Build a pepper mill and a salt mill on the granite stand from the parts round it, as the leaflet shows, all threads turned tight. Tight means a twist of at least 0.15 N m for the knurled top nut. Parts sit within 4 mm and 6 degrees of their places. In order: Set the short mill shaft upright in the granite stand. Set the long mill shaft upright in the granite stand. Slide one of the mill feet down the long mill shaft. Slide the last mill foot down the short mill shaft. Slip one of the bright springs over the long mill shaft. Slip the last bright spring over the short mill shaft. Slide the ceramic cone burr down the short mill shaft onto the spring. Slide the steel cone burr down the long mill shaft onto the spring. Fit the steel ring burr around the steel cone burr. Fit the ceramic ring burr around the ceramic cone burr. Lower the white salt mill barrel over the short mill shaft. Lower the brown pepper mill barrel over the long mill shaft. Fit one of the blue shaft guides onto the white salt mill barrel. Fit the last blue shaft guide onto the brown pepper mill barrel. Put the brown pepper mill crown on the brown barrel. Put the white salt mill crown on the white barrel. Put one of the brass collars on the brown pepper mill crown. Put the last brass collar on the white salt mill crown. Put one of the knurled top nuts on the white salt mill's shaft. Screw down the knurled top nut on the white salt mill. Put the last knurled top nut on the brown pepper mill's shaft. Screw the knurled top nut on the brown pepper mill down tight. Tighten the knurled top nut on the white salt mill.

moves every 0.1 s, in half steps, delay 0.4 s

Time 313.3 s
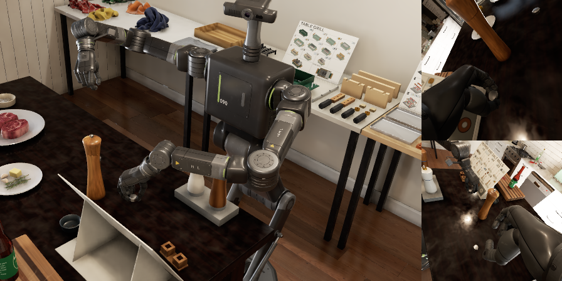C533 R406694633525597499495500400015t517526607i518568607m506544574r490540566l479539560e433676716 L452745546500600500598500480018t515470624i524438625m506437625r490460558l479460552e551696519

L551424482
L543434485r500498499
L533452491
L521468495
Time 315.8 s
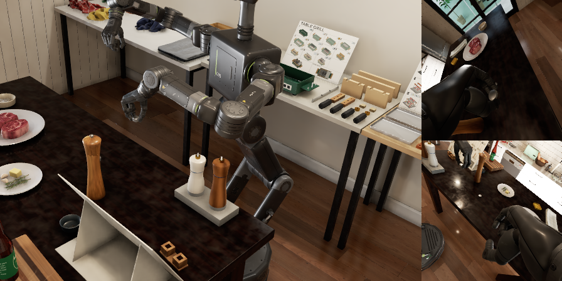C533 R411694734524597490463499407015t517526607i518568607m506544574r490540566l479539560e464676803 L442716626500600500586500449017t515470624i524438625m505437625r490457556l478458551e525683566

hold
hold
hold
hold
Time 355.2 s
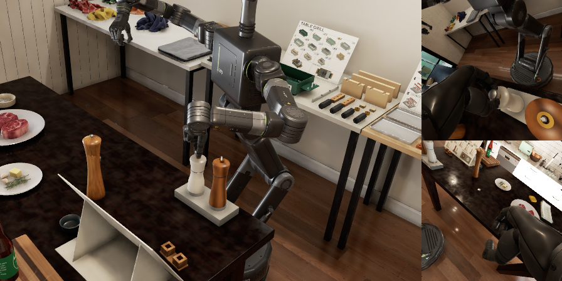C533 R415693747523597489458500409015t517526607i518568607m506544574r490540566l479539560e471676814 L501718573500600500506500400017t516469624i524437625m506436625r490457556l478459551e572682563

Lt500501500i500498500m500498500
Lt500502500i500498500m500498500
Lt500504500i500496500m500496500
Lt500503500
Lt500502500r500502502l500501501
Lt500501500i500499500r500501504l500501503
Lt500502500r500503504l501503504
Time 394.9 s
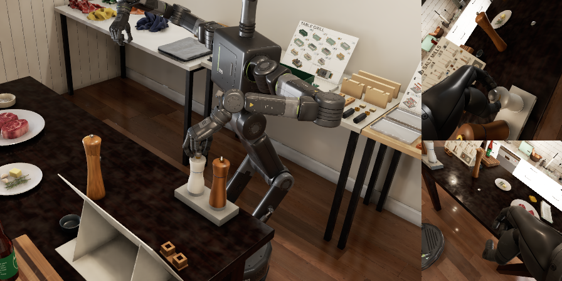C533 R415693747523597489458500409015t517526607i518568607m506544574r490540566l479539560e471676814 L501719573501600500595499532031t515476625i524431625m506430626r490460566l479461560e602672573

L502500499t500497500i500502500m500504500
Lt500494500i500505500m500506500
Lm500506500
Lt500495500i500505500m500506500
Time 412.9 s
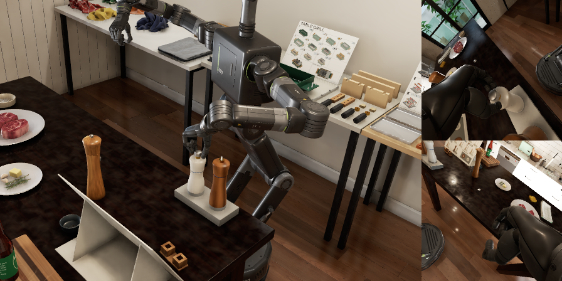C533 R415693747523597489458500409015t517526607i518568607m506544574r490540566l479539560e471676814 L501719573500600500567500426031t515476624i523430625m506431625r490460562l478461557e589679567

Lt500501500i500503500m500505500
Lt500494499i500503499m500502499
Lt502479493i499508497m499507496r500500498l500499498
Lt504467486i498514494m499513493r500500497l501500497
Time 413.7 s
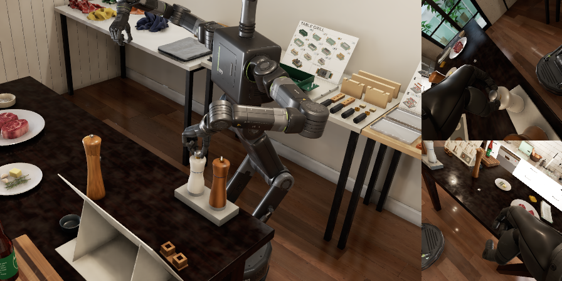C533 R415693747523597489458500409015t517526607i518568607m506544574r490540566l479539560e471676814 L501719573500600500567500426018t515471624i524437625m506439625r490460566l479461559e589679567

L500498500500536500500r500500497l500500498e471506489
L500498500500538500500
L500498500500538500500i496520492r500499497l500499498
L501498502499538498500
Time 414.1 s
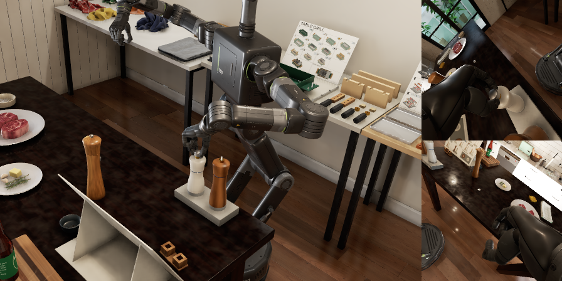C533 R415693747523597489458500409015t517526607i518568607m506544574r490540566l479539560e471676814 L501719573500600500565501424016t515469624i524437625m506440624r490460561l479461556e588679567

L501498502497538499500t498470487i497519493m500512494l500499498
L500498500500538500500t497467485i497521492m500512494r500499499l500499499
L500498500500538500500l500499499
L501498502500536500500t495468485r500499499l500499499
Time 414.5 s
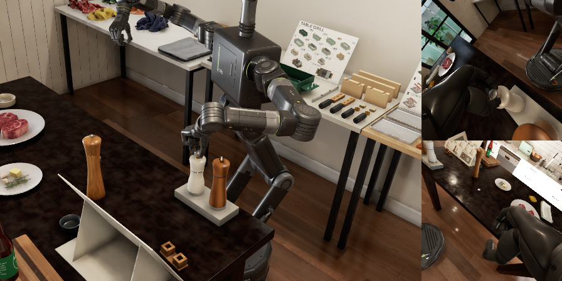C533 R415693747523597489458500409015t517526607i518568607m506544574r490540566l479539560e471676814 L501719573500600501541501409014t519468624i524437625m505441624r490459558l479460553e580682564

L501498502500526500500t493469485r499499499
hold
Lt490469485i497522491r500499500
hold
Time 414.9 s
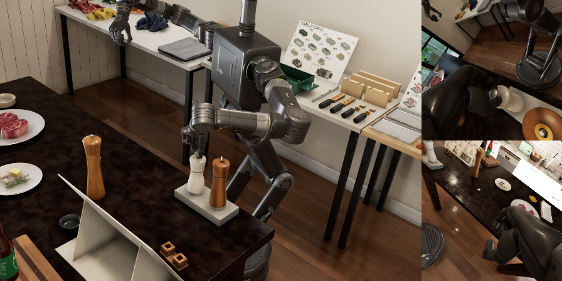C533 R415693747523597489458500409015t517526607i518568607m506544574r490540566l479539560e471676814 L500719573500600500516500401013t523467624i523436626m504443624r490458557l478459551e573684563

Lt489469485r500499500
Lt495482494i499513496m501505498
Lt499498500i500501500m500501500r500501500
Lt500501500i500499500m500499500r500501500
Lt499501500i500498500m500498500
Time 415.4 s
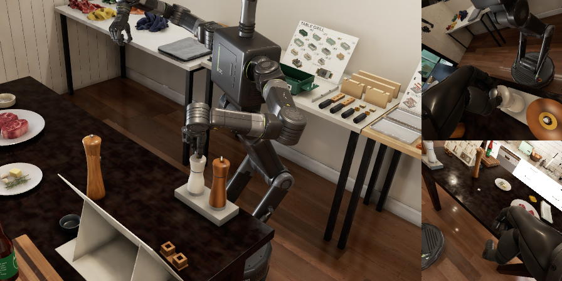C533 R415693747523597489458500409015t517526607i518568607m506544574r490540566l479539560e471676814 L500719573500600501508501400013t524467624i523436626m504443624r490457556l478458551e571684563

Lt499501500i500498500m500497500
Lt499502500i500498500m500497500
L502498499t495507500i500494500m500490501r500501502l500501501
Lt492508500i500496500m501488501r500502506l501502505
Lt492506500i500499500m502490501l501501504
Lt496501500i500501499m502497500l501502504
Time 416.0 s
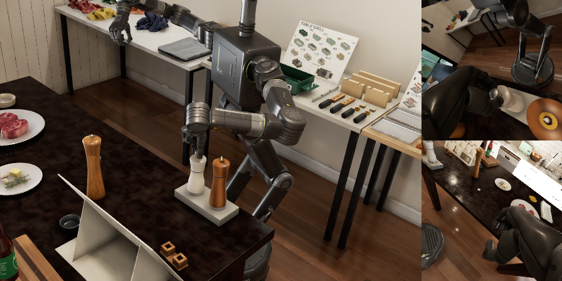C533 R415693747523597489458500409015t517526607i518568607m506544574r490540566l479539560e471676814 L500719573500600501508500400019t524471624i523433626m504440624r490458556l478458551e571684563

Lt498499500r500500502l500501504
Lr500500502
Lr500500502l500499503
Lr500500502l501500502
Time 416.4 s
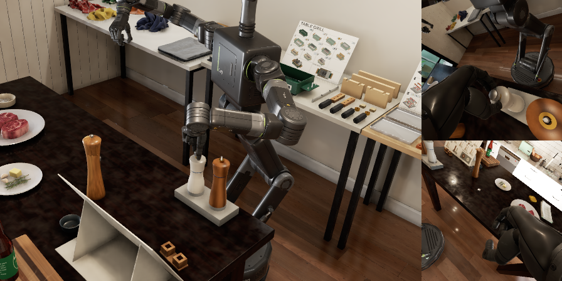C533 R415693747523597489458500409015t517526607i518568607m506544574r490540566l479539560e471676814 L501719573500600500507500400034t516478624i523429626m505429625r490460562l479460555e571684563

Lr500500502
hold
Lr500500501
L500500500500496500500
L500500500500466500500
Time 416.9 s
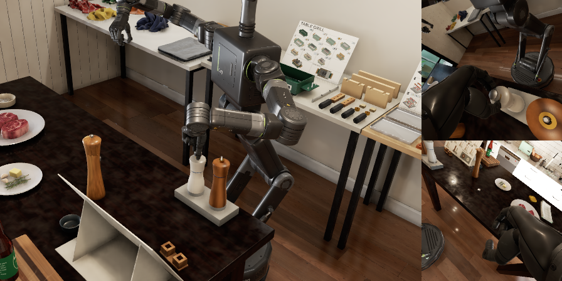C533 R415693747523597489458500409015t517526607i518568607m506544574r490540566l479539560e471676814 L501719573500600500507500400032t515477624i523430625m506429625r490460565l479461560e571684563

L502498499498432501500
L504498501500410500500
L503498501500406500500
L501498502500406500500
L500498500501406502500
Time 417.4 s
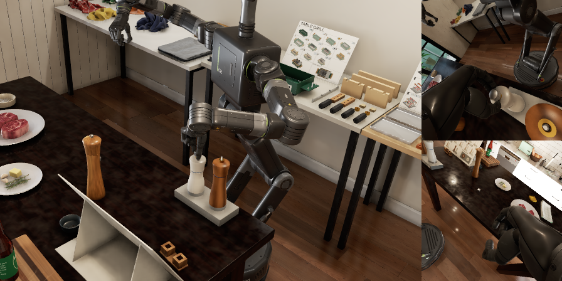C533 R414694747523597489458500409015t517526607i518568607m506544574r490540566l479539560e471676814 L500719573500600500530500405032t515477624i523430625m506429625r490460566l479461560e577683564

L500498500501404502500
L498498501501408502500
L499498503501440502500
L498498501499474503500
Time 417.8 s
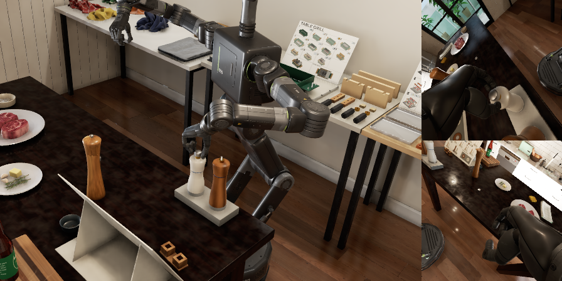C533 R415693747523597489458500409015t517526607i518568607m506544574r490540566l479539560e471676814 L501719573501600500577499436032t515477624i523430625m506429625r490460566l479461560e590678567

hold
L499500498500500500500t500498500i500501500m500501500
Lt500496500i500504500m500504500
Lt500496500
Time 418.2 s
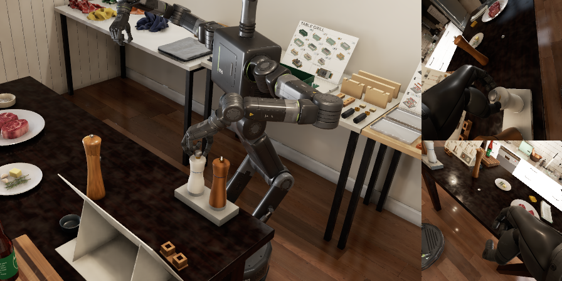C533 R415693747523597489458500409015t517526607i518568607m506544574r490540566l479539560e471676814 L501719573500600500599500483032t515477624i523430625m506429625r490460566l479461560e601673572

Lt500496500i500504500m500504500
Lt500496500i500504500m500504500
Li500504500m500504500
Lt500502500i500504500m500504500
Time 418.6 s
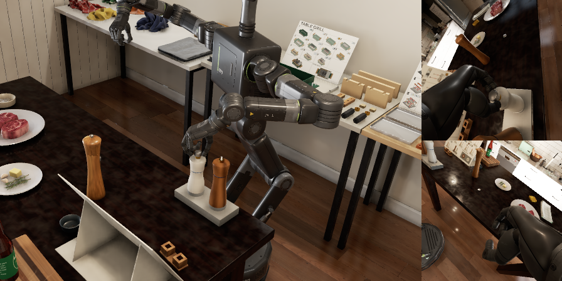C533 R415693747523597489458500409015t517526607i518568607m506544574r490540566l479539560e471676814 L501719573500600500599500483027t515474624i523432625m506432625r490460566l479461560e601673572

Lt499500500i501500500m500499500
Lt501486496i500504498m500504498r500500499l500499499
Lt503472490i498510496m499510495r500500497l500500497
Lt504464484i497517494m499516492
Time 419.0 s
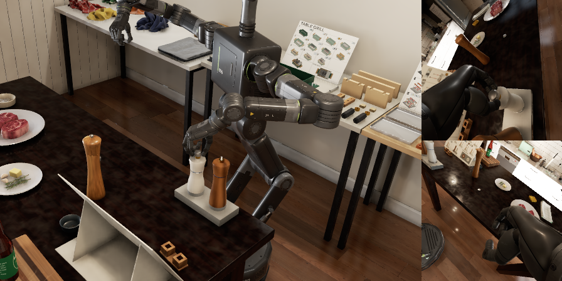C533 R415693747523597489458500409015t517526607i518568607m506544574r490540566l479539560e471676814 L501719573500600500599500483021t515472625i523436625m506436625r490460566l479461560e601673572

L498498501500512500500t504467486m499516493r500500497l501500497
L498498501500528500500r500500497l501499497
L497498499500536500500m500516493r500500497
L499498498500538500500r500500497l500500498
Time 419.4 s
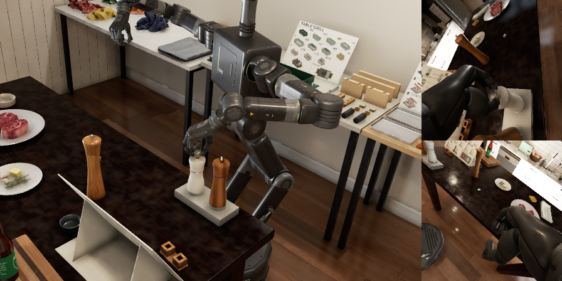C533 R415693747523597489458500409015t517526607i518568607m506544574r490540566l479539560e471676814 L501719573500600500599500483017t515468623i524437625m506437624r490460564l479461558e601673572

L499498498500538500500i497517493r500499497l500500498
L500500500500538500500
L498498501500538500500t498469485i498518493r500499498l500499498
L498498501500538500500
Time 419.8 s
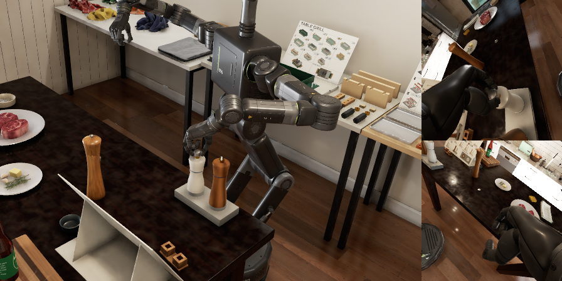C533 R415693747523597489458500409015t517526607i518568607m506544574r490540566l479539560e471676814 L501719573500600500594500465015t518467624i524437625m505438624r490460560l479460555e599674571

L498498501500538500500t495469485m501512494r499499499
L500498500500536500500
L501498502500524500500t492470486r499499499l500499499
hold
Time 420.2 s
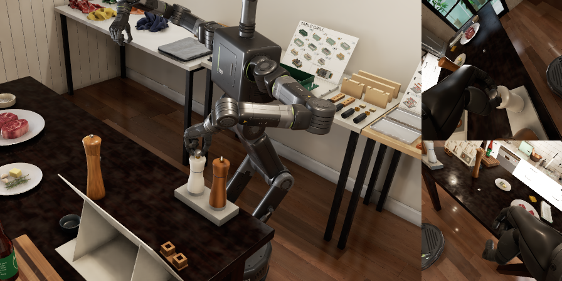C533 R415693747523597489458500409015t517526607i518568607m506544574r490540566l479539560e471676814 L501719573500600500581500441014t522467624i524437625m504440624r491459557l479460552e595676569

L501498502499504498500t490470486r500499499
hold
hold
Lt489470486i496518493r500499500
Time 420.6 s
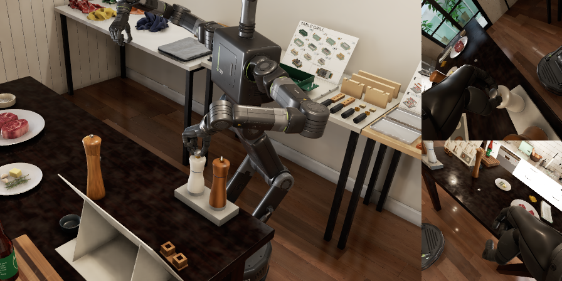C533 R415693747523597489458500409015t517526607i518568607m506544574r490540566l479539560e471676814 L501719573499600500568501427013t523467623i525437625m505440624r490458556l478459551e590679567

hold
Lt493475490i497515495m500509496
Lt496490497i499506498m500504498
Lt501500500i501500500m500499500r500501500
Lt500501500i500499500
Lt499501500i500498500m501498500
Lt499501500i500498500m500498500
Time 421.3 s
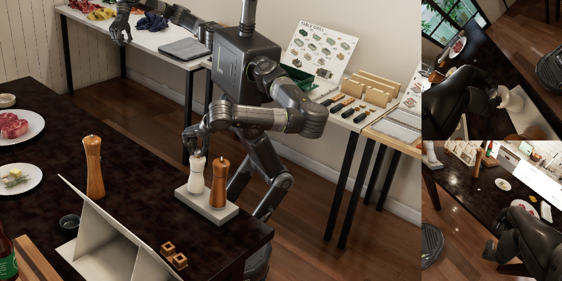C533 R415693747523597489458500409015t517526607i518568607m506544574r490540566l479539560e471676814 L501719573500600500568500426014t522467624i525437625m504440624r490457556l478458551e589679567

Lt498505500i500495500m500495500r500500501l500500501
Lt495507500i499495500m501492501r500501504l500500503
Lt493506500i499497500m501494501l500501503
Lt495503500i499499500m501497501r500501507l501502505
